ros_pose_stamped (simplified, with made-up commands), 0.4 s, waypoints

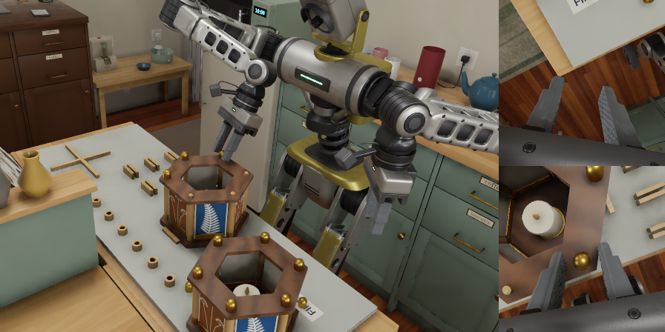R 367 -30 164, 42 -8 -90, -18 -98 0, 34. L 366 396 231, 0 -1 -100, -65 -76 0, 38. Base. Camera 1009 726 735, -60 -61 -52, -75 66 8
right_pose: {position: {x: 0.3672, y: -0.0295, z: 0.1635}, orientation: {x: 0.972, y: -0.086, z: 0.217, w: 0.020}}
right_gripper: {position: 0.0336}
left_pose: {position: {x: 0.3660, y: 0.3962, z: 0.2311}, orientation: {x: 0.939, y: -0.345, z: 0.002, w: 0.002}}
left_gripper: {position: 0.0377}
base: {forward: 0.0000, left: 0.0000, turn_left: 0.000}

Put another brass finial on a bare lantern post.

right_pose: {position: {x: 0.3691, y: -0.0444, z: 0.1964}, orientation: {x: 0.978, y: -0.086, z: 0.188, w: 0.016}}
left_pose: {position: {x: 0.3799, y: 0.3831, z: 0.1943}, orientation: {x: 0.960, y: -0.272, z: 0.055, w: 0.014}}
base: {forward: -0.0001, left: 0.0000, turn_left: 0.000}
